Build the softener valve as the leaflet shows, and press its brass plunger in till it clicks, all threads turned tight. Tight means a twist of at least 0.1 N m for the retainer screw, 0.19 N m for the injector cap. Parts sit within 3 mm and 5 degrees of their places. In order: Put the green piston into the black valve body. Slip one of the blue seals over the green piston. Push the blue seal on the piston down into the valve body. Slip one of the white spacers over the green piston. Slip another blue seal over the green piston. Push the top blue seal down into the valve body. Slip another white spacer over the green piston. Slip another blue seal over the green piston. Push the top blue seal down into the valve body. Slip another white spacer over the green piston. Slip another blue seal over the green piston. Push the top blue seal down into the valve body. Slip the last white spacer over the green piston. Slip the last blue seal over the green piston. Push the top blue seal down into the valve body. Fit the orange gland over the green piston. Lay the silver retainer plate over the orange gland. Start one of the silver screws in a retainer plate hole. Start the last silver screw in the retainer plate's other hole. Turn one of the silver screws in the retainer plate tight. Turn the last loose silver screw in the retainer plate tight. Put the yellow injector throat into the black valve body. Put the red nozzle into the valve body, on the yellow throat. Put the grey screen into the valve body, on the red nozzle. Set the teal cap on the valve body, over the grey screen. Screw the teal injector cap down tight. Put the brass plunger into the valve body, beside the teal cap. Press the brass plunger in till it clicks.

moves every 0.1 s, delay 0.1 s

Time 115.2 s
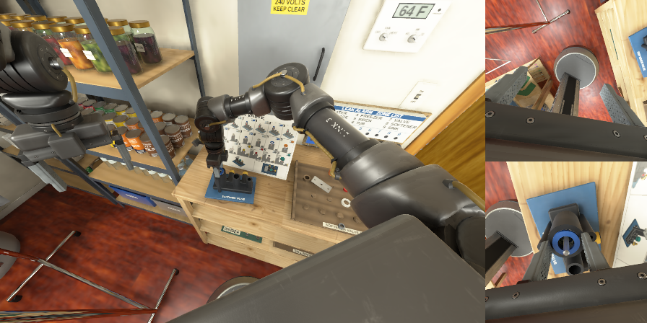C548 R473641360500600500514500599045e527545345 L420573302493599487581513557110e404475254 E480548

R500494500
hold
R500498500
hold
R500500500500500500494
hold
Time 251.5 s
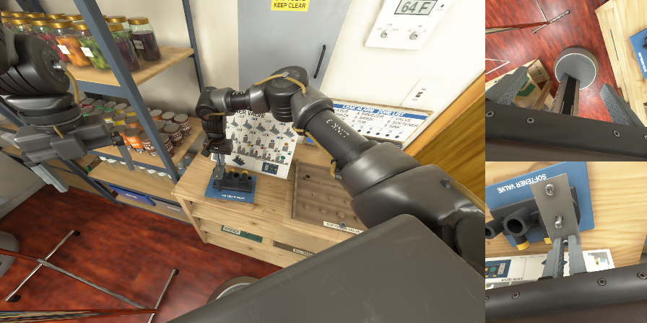C548 R475637369500600500404500527009e527547346 L420574302493599487581513557110e404475255 E480548

R501499500500558500500e501499500
R501499500500558500500e501500500
R501499500500559500500e501500500
R501499500500559500500e500499500
R501499500500558500500e500499500
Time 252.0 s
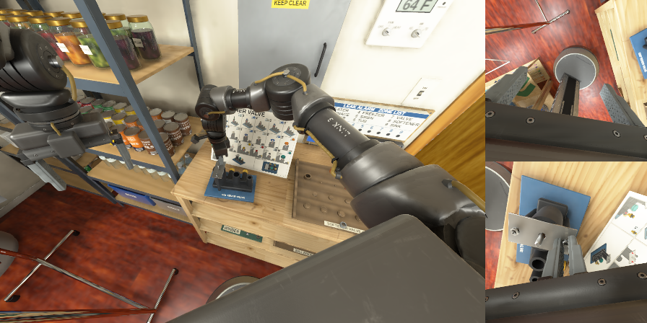C548 R475636369500600500475500597009e528546346 L420573302493599488582513557110e404475254 E480548

R501499500500559500500e500499500
R501499500500558500500e500500500
R501499500500559500500e500501500
R501499500500559500500e500502500
R501499500500558500500e500501500
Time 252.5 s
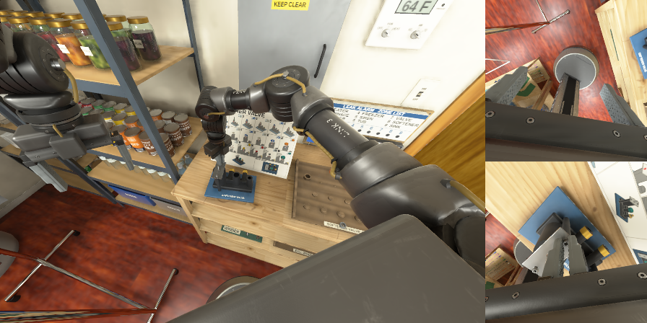C548 R475637369500600500572500570009e527547346 L420573302493599487581513557110e404475254 E480548

R501499500500558500500
R500499500500546500500
R500499500500524500500
hold
hold
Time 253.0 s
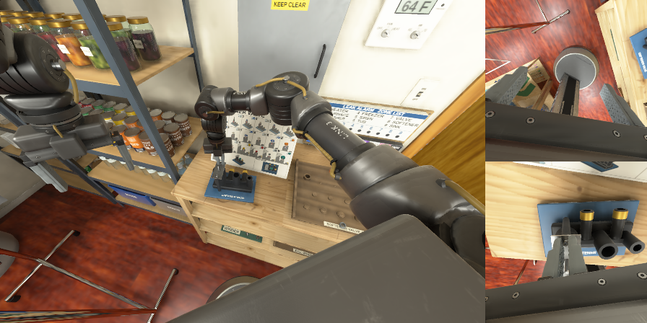C548 R475637369500600500600500504009e528550346 L420574302493599487581513557110e404475254 E480548

hold
R500499500500499500510
R500499500500500500508
hold
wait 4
R501501499
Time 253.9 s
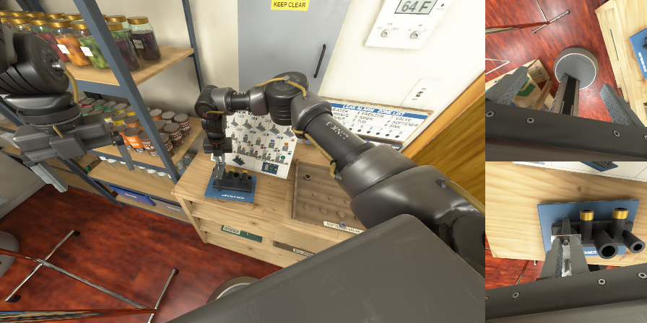C548 R475637369500600500600500504017e527550346 L420573302493599487581513557110e404475254 E480548

R500501499500487500500
R500500500500465500500
R500499500500448500500e497485498
R500500499500442500500
R500500499500441500500
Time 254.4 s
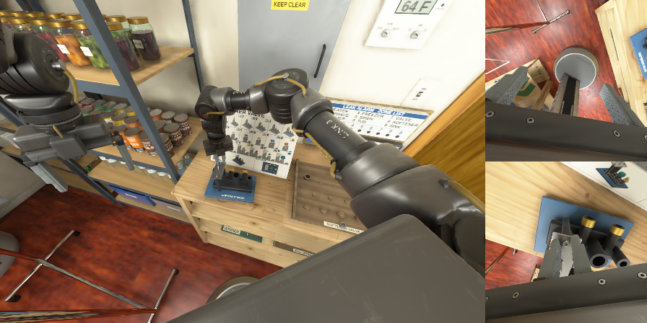C548 R475637369500600500590500544017e527547345 L420573302493599487581513557110e404475254 E480548

R501500500500442500500
R501499501500441500500
R500500500500441500500e495484496
R500500499500442500500e496489497
R500499499500442500500e497494498
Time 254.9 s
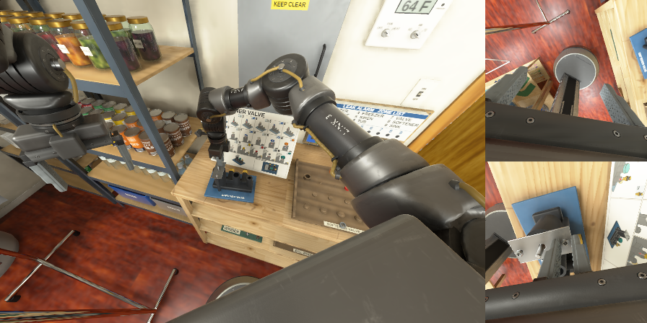C548 R475637369500600500506500600017e525540344 L420573302493599487581513557110e404475254 E480548

R500500500500442500500e499497499
R500500501500442500500e500500500
R500500500500441500500e502502501
R500500500500442500500e501500500
R500500500501442500500e501499500
